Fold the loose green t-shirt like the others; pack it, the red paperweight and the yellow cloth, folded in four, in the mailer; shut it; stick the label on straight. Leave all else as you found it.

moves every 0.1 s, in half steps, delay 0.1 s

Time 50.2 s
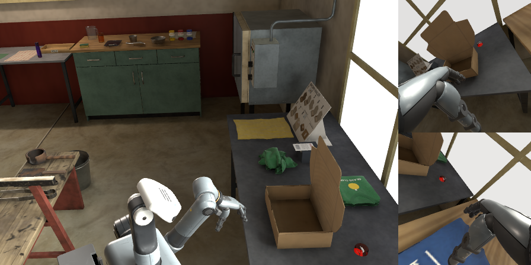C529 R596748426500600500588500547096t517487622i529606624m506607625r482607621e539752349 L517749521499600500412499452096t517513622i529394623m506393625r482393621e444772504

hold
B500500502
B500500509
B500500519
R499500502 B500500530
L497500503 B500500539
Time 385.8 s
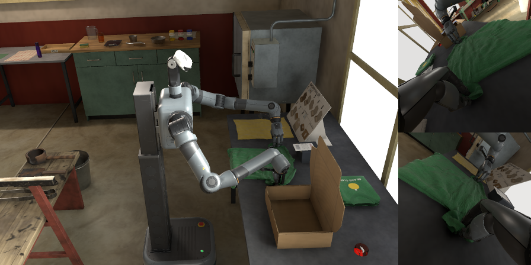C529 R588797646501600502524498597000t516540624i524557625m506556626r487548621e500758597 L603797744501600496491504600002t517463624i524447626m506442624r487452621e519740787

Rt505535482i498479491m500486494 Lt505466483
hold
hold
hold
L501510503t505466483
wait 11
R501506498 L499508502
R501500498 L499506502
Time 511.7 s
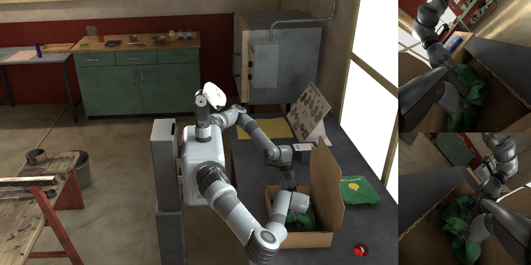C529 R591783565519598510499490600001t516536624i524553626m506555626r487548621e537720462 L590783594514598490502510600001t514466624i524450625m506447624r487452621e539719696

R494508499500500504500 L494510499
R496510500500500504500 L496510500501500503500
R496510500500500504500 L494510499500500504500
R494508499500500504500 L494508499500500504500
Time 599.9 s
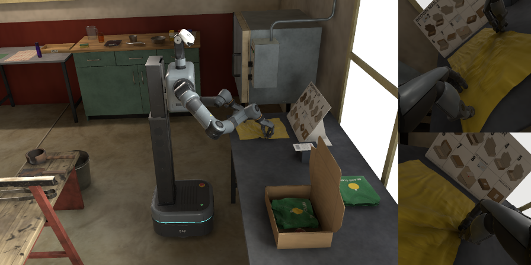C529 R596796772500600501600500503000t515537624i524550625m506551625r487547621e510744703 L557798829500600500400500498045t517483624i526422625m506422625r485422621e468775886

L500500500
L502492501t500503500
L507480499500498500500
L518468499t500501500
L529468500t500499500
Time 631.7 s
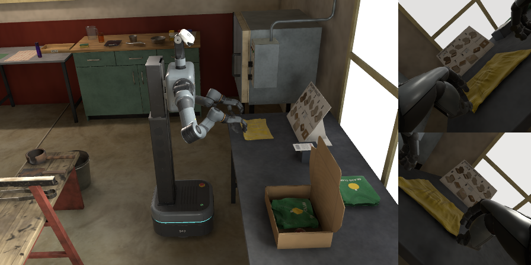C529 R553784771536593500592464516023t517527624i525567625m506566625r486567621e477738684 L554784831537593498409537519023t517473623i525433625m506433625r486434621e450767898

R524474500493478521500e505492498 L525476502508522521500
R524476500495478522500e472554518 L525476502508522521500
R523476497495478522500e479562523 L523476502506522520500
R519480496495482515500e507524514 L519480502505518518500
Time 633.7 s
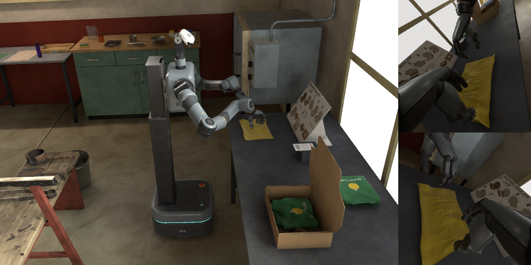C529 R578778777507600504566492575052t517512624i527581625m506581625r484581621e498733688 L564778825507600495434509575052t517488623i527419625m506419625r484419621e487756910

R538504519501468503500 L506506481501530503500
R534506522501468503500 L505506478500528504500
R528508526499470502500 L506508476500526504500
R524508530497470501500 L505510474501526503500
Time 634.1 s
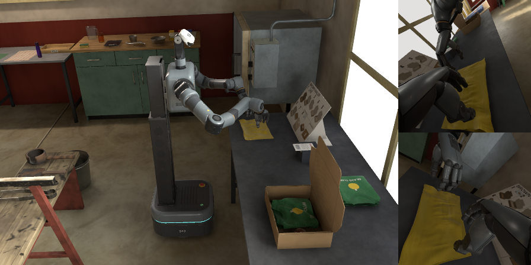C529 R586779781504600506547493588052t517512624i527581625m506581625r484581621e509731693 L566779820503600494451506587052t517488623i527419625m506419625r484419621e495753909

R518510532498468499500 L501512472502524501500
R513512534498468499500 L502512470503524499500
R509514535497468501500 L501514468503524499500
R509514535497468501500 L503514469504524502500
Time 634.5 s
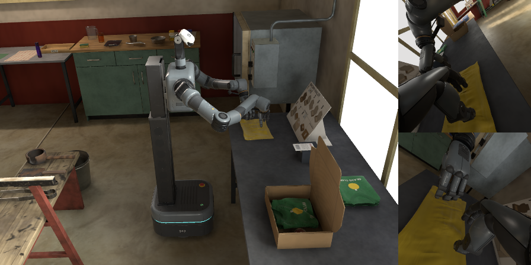C529 R590781789502600505524495597052t517512624i527581625m506581625r484581621e518732701 L566781814502600496469505595052t517488623i527419625m506419625r484419621e502752906

R509514535498468499500 L502514470504524502500
R507516534498470499500 L501514472502524501500
R506518531498472499500 L501518472502522501500
R505522528498476499500 L501524474502518501500
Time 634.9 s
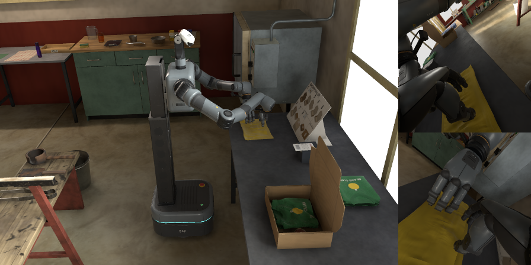C529 R591785796500600503501497600052t517512624i527581625m506581625r484581621e525733711 L567785808500600497486503599052t517488623i527419625m506419625r484419621e509752901

R504536526498486499500 L500536476
R503546523 L501546478
R500544515 L500542485
R500534509 L500532491
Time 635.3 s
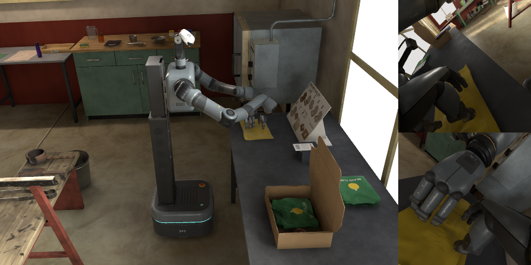C529 R592793801500600502492498600052t517512624i527581625m506581625r484581621e528736719 L567793803500600498492502600052t517488623i527419625m506419625r484419621e511753896

R500516504 L500516496
R499504502 L499506497
hold
hold
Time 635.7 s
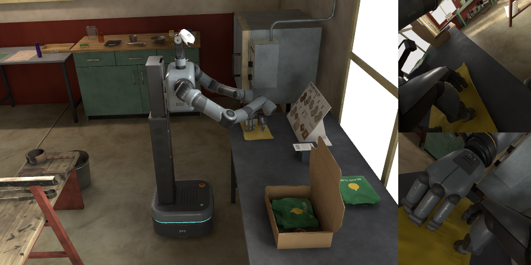C529 R592796802500600502492498600052t517512624i527581625m506581625r484581621e528738721 L567796802500600498492502600052t517488623i527419625m506419625r484419621e511755895

hold
R500502500 L500502500
R500506500 L500506500
R500508500 L500508500
R500508500 L500506500
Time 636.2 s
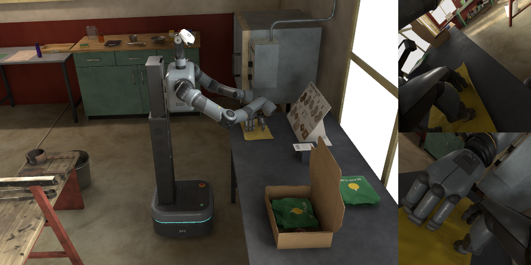C529 R592797802501600502492498600052t517512624i527581625m506581625r484581621e528738721 L567797802500600498492502600052t517488623i527419625m506419625r484419621e511755895

R500508500 L500508500
hold
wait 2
R501510498
hold
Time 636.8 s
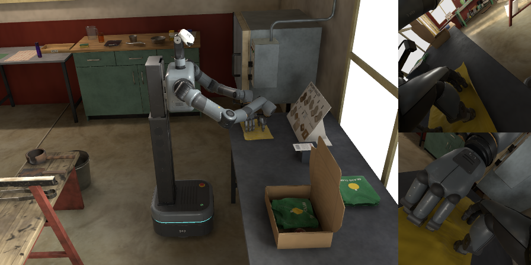C529 R592797802501600501492499600052t517512624i527581625m506581625r484581621e528738721 L567797802500600498492502600053t516488623i527419625m506419625r484419621e511755894

Lt501499501
R500508500t501500500
hold
L501508503
Rt501503500i500497500m500497500r500497500 Lt500497500i500503500m500503500r500503500
Rt500505500i500495500m500495500r500495500 Lt500496500i500505500m500505500r500505500
Rm500495500r500495500 Lm500505500
Rt500505500i500495500m500495500r500495500 L500506500t500495500i500505500m500505500r500505500
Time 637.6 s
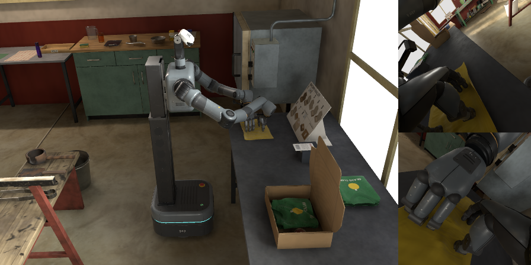C529 R592797802501600501492499600048t517513623i526577625m506577625r485577621e528738721 L567797802500600499492501600048t517487624i526422625m506422625r485422621e511755894

Rt500505500i500495500m500495500r500495500 Li500505500m500505500r500505500
Ri500495500m500495500r500495500 L502508501i500505500m500505500r500505500
Rt500505500i500495500m500494500r500495500 Lt500495500i500505500m500505500r500505500
Rt501505500i500495500m500495500r500495500 Lt500494500i500505500m500505500r500504500
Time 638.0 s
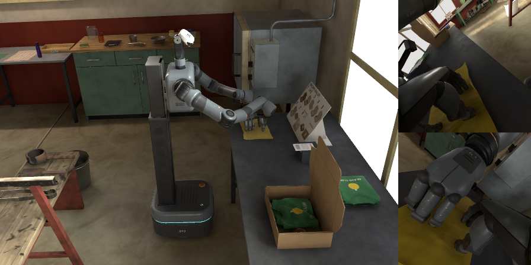C529 R592797802501600501492499600040t516515623i526571625m506571625r485571621e528738721 L567797802500600499492501600041t517486624i526428625m506428625r485428621e511755894

Rt501506500i500495500m500494500r500495500 Li500505500m500505500r500505500
Ri500495500m500494500r500495500 Lt500493500i499505500m500505500r500504500
Rt501506500i499495500m500494500r500495500 L500508500t501492500i499506500m500505500r500504500
Rt500506500i499495500m500494500r500494500 Li499506500m500506500r500504500
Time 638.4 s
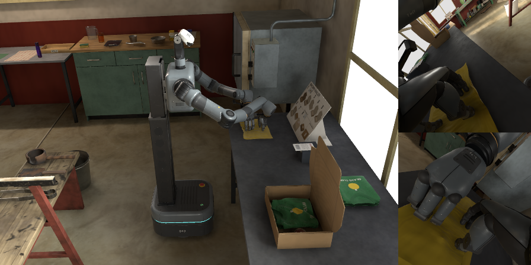C529 R592797802501600501492499600031t516518624i525566625m506564625r486566621e528738721 L567797802500600499492501600034t516484624i525433625m506434625r486433621e511755894

Rt500506500i499495500m500494500r500494500 L500506500t501491499i499506500m500506500r500504500
Rt500507500i499494500m500494500r501494500 Lt501491499i499506500m500506500r500504500
Rt501507500i499494500m500494500r501494500 L500508500t500491499i499506499m500506499r500505500
Rt501508500i499494500m500494500r501494500 Li499507500m500506500r500505500
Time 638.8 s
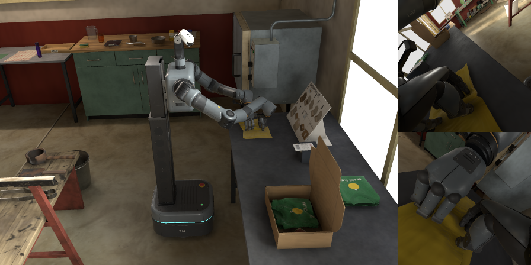C529 R592797802501600501492499600020t516521624i525559625m506557625r486559621e528738721 L567797802500600499492501600019t517476624i525440625m506441625r486438621e511755895

Rt501508500i499494500m500494500r501494500 Lt500494500i499506500m500505500r500505500
Rt500508499i499493499m500494499r501494500 L502508501t501494500i499506500m500505500r500505500
Rt500504499i499493498m500495499r500494499 Lt501494500i499508498m500506499r500505500
Rt502517496i499492497m500495498 Lt501497499m500506499r500505500
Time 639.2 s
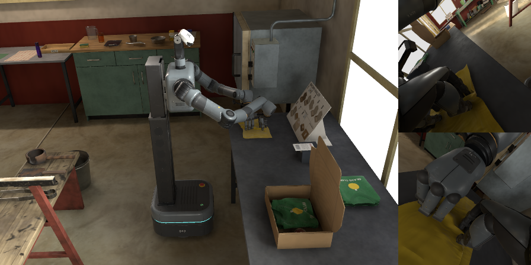C529 R592797802501600502492498600007t516527624i524551625m506549625r487550622e528738721 L567797802500600498492502600008t516471624i524446626m506447625r487445621e511755895

Rt503528491i499487494m500494496 Lt501485496i499509497m500505498r501507500
Rt504535485i499484492m500492495 Lt503473491i499515494m500508496
Ri499483492 Lt505463485i498520491m500510494
Rt505531486i499482492m500492496 Lt505465485i498519490m500510494
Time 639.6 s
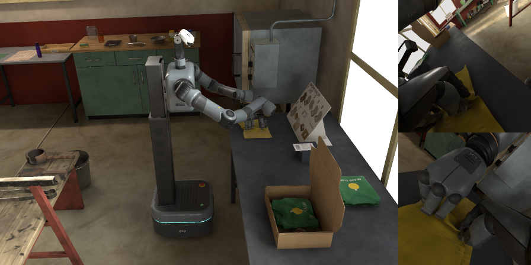C529 R592797802501600502492498600000t516535623i524548624m506546623r487547621e528738721 L567797802501600498492502600001t516468623i524452624m506449625r487451622e511755895

R503508499i498482491m500491496 Li498519490m500511494
Rt505532486i498481491 Lt505465484i498520490
Rt505533485 Lr500502499
hold
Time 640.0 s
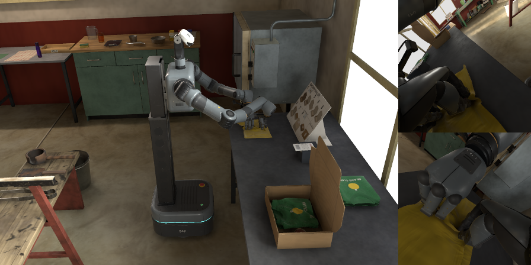C529 R592797803501600502492498600000t516534623i523547624m506546624r487547621e528738722 L567797802501600498492502600000t515466623i524451625m506449625r487451622e511755895

R502510496t505534485
Lm500512494
hold
R503508497
hold
L497510501
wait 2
R502510496
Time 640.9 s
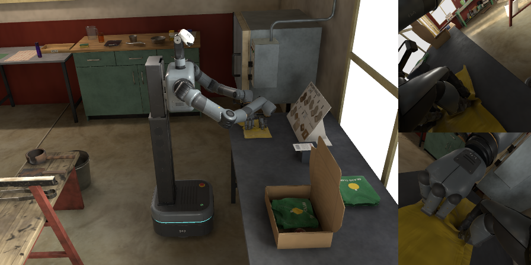C529 R592797802501600502492498600000t516535623i524548624m506546624r487547621e528738722 L567797802501600498492502600000t515466623i524451624m506450625r487451622e511755895

hold
L498508499
hold
R503508497
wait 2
R503504497 L499504502
R503498497 L497498501
R503490497499500502500 L498492499
R503480497 L498484499r500506497
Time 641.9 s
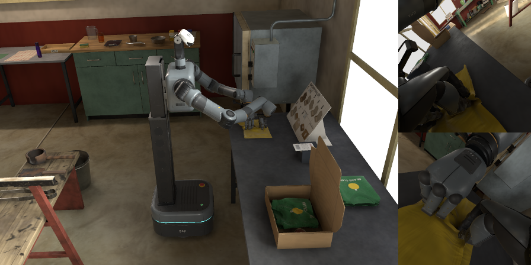C529 R592797802500600502492498600000t516536623i524548624m506546624r487547621e528738721 L567797802501600498492502600000t515466623i524451624m506449625r487451622e511755895

R503474499 L497478501502502501500
R503476499 L496478500
R503480497 L496482498
R503486497 L498486499499500502500
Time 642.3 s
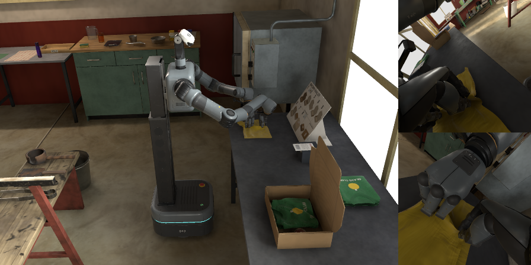C529 R592792802499600502492498600000t516536623i524548624m506546624r487547621e529736721 L567792802500600499493501600000t515466623i524451625m506450625r487453620e513753895

R503492497
hold
hold
R503494499 L496496500
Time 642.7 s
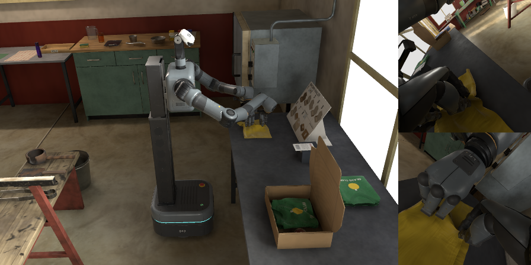C529 R592791802499600502492498600000t516536623i524548624m506546624r487547621e529736720 L567791802500600498493502600000t515466623i524451625m506450625r487453620e513753895

R503490499 L496490498
R503482499 L498484499
R503478497 L498480499
R503476497 L497476501500498500500
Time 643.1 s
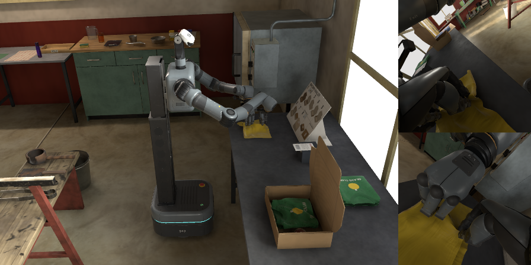C529 R592788802499600502492498600000t516536623i524548624m506546624r487547621e529735720 L567788802500600498493502600000t515466623i524451625m506450625r487454620e514752895

R503476499 L497476501
R501476498 L498478499
R501476498 L498478499
R503476499 L500476500
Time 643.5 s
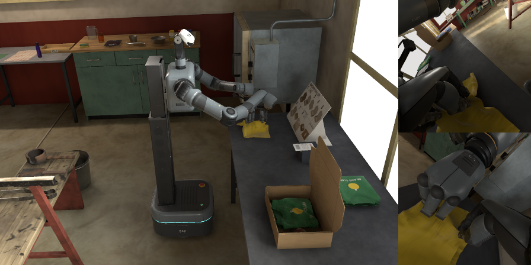C529 R592784802499600502492498600000t516536623i524548624m506546624r487547621e529734719 L567784801500600498492502600000t515466623i524451625m506450625r487454620e514751895

R503476499 L500476500
R503480499 L499482502
R501486498 L497486501
L498492499
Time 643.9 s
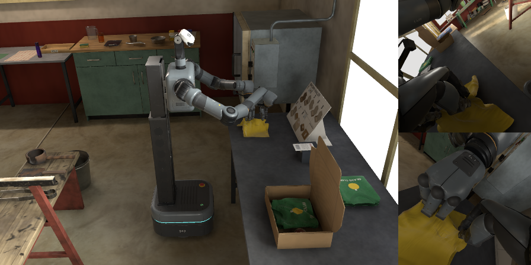C529 R592779802499600502493498600000t516536623i524548624m506546624r487547621e530732718 L567780802500600498492502600000t515466623i524451625m506450625r487454620e516750896

hold
R503498499
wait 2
R502504501 L498504499
R502512501 L498510499
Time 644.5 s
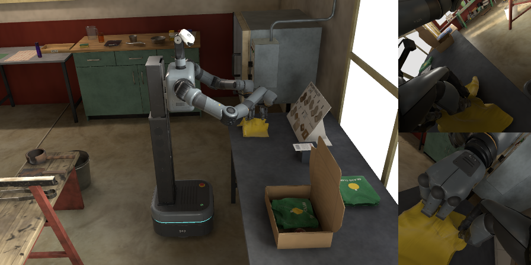C529 R592779802499600502493498600000t516536623i524548624m506546624r487547621e530732718 L567779802500600498492502600000t515466623i524451625m506450625r487454620e516750895

R501520498 L500518500
R501524498499498497500 L500524500
R500526500 L497526501
R500526500 L497524501
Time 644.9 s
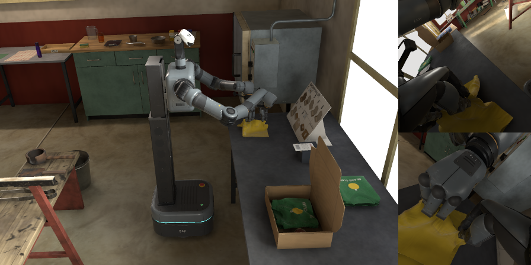C529 R592783802500600501492499600000t516536623i524548624m506546624r487547621e529734719 L568783801500600498492502600000t515466623i524451625m506450625r488454620e515751895

R501520498 L500520500
R503514499 L500516500
R502508501
hold
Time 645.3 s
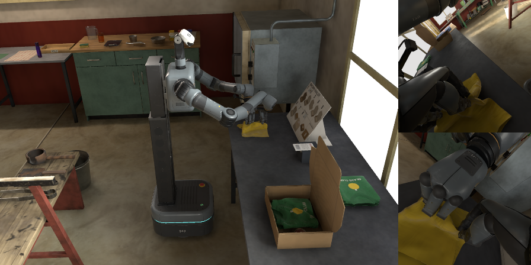C529 R592787802500600501492499600000t516536623i524548624m506546624r487547621e529735720 L568787802500600498492502600000t515466623i524451625m506450625r488454620e514752895

hold
hold
Rt505529487i499484492m500494496r500502501 Lt505469487i499518492m500509495r500501499
Rt503515494i500498498m500504498r499509501 Lt503483494i500505497m500499498r499492501
Rt501498499i501512500m500514501r499512500 Lt502499499i501489501m500490499r499487501
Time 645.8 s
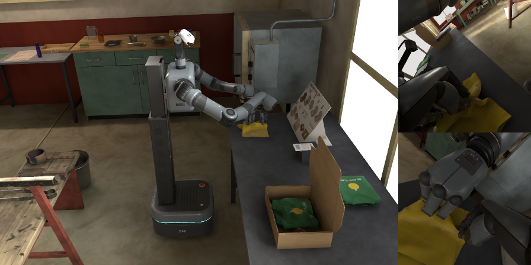C529 R592788802500600501492499600000t516536623i524548624m506547624r487548621e529735720 L568787802500600498492502600000t516466623i524451624m506450625r487453620e514752895

Rt501491501i502516501m500518502r499515500 Lt501506500i501485501m500486500r499485501
Rt501488502i501515500m500515501 Lt501509501i502482501m500487500r499490500
Rt500492501i501509500m500507499r499507500 Li501491499m500492500r499492500
Ri500502500m500502499 Lt500503500i500498499m500498500
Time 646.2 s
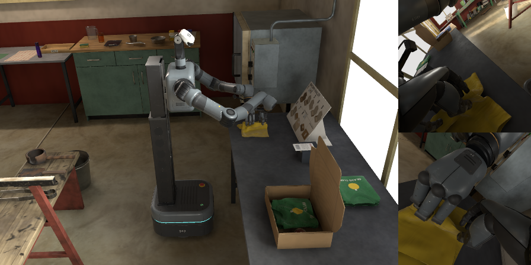C529 R592787802501600501492499600020t517529624i525565625m506565625r486564621e529735720 L567787802500600498492502600020t517471623i525434626m506435625r486438621e514752895

Rr500501500
hold
hold
hold
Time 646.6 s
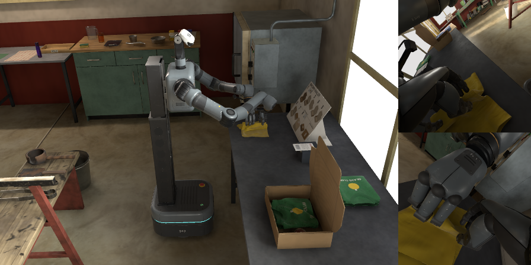C529 R592787802501600501492499600022t517528623i525565625m506566624r486566621e529735720 L567787802500600498492502600022t517472623i525434625m506434625r486434621e514752895

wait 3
R499490497e501490494 L499492502
R498480495 L498482504
R497470492502502501500 L501472507
R496468485 L503468512
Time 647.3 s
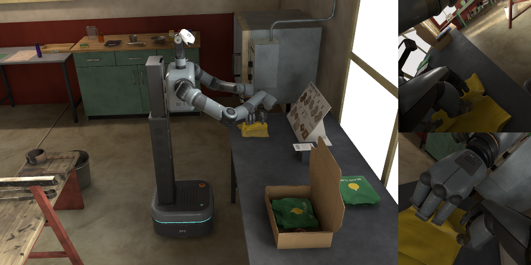C529 R592785802500600501492499600022t517528623i525565625m506566624r486566621e529733718 L567785802500600498492502600022t517472623i525434625m506434625r486434621e514751896

R494474473 L505474522498500499500
R492484464502504501500 L506484531498502499500
R491490461 L508492536498504499500
R490494458500504500500 L507496538500506500500
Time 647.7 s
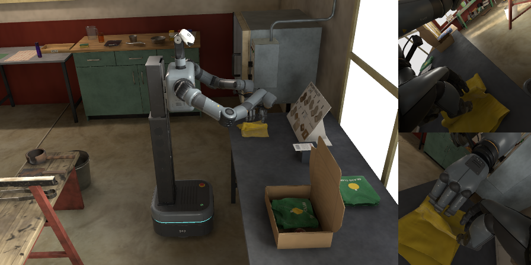C529 R591780797500600503494497600022t517528623i525565625m506566624r486566621e527732714 L568780806500600497493503600022t517472623i525434625m506434625r486434621e513749899

R491498457500504500500 L509498539500504500500
R492498459502504501500 L510498537498504499500
R492498468 L509498530
R495498478500502500500 L504498519499502502500
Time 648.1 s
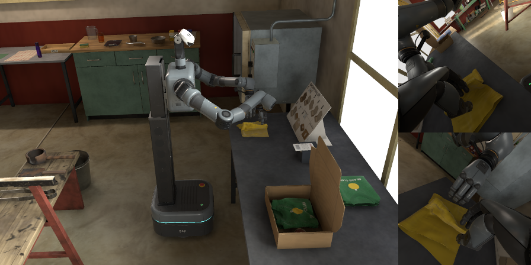C529 R589779788500600504497496600022t517528623i525565625m506566624r486566621e522732707 L570779815501600497496504600022t517472623i525434625m506434625r486434621e511747903

R497498488 L501498512
hold
hold
hold
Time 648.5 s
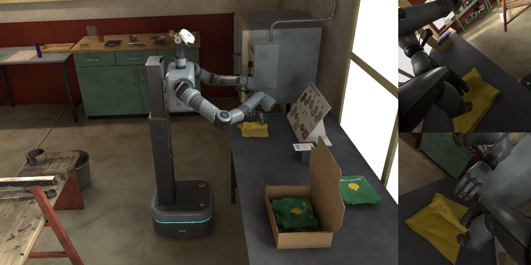C529 R588779785500600504498496600022t517528623i525565625m506566624r486566621e521732704 L571779817500600496497504600022t517472623i525434625m506434625r486434621e510747904

R496504500t500504500i499494500m500496500r500495500 L504504500t500496500i500505500m500505500r500505500
R490510502 L506510501501498498500
R484518502499502502500t500504500m500496500r500495500 L511516500503498499500i500505500m500505500r500505500
R481522504t500504500m500496500e491498490 L513520501502496501500t500497501m500503500r500503500
R478522505497502501500t500506498i500495498m500499499e491498490 L514522502502496501500
